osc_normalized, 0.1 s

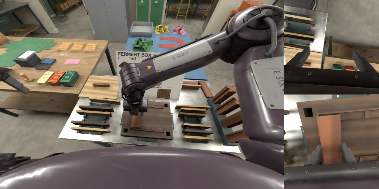R 338 33 83, 0 0 -100, -7 -100 0, 47. L 342 504 289, 0 0 -100, 0 100 0, 110. Base. Head 0 55. Camera 126 4 571, 57 0 -82, 0 -100 0

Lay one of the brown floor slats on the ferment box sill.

[0.002, -0.002, -0.006, 0.000, 0.000, 0.000, 0.33, 0.001, -0.002, 0.001, 0.000, 0.000, 0.000, -1.00, 0.000, 0.000, 0.000, 0.000, 0.000]
